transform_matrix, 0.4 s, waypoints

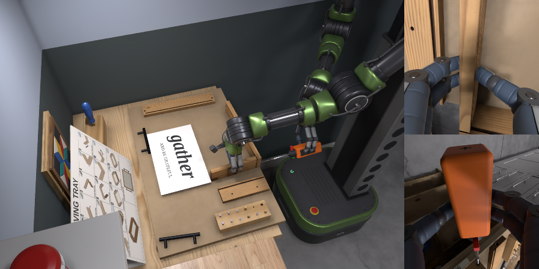R 347 123 888, 18 62 -77, -4 78 62, 35, tips 0 -26 144, 12 26 146, -12 26 146. L 650 137 914, 0 20 -98, 0 -98 -20, 8, tips 0 11 142, 12 -15 147, -12 -14 147. Base. Camera 940 790 1951, -17 -62 -77, -96 29 -3
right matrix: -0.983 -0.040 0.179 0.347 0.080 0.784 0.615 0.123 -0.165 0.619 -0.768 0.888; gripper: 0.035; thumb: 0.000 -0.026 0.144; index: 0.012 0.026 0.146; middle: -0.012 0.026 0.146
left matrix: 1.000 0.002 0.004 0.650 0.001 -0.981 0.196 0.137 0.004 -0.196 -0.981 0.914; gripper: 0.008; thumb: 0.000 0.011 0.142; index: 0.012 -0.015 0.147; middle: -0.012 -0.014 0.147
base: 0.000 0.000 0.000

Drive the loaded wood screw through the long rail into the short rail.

right matrix: -0.983 -0.040 0.179 0.350 0.080 0.784 0.616 0.122 -0.165 0.619 -0.768 0.890; gripper: 0.020; thumb: 0.000 0.009 0.128; index: 0.012 -0.005 0.133; middle: -0.012 -0.005 0.132
left matrix: 1.000 0.000 -0.002 0.648 0.000 -0.981 0.195 0.138 -0.002 -0.195 -0.981 0.906; gripper: 0.000; thumb: 0.000 -0.018 0.124; index: 0.012 0.016 0.131; middle: -0.012 0.016 0.131
